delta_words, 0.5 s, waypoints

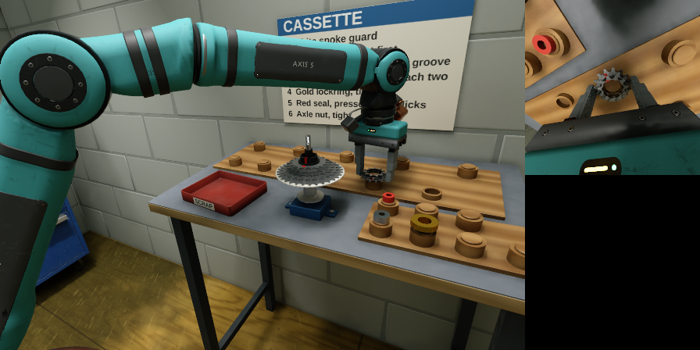R 230 305 637, 0 100 0, -70 0 71, 61. Base. Camera 351, -4 41 91, 100 10 0

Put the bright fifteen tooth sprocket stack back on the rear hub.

R left 122 up 149 near 52 tipaway 0 close 10 B500500500
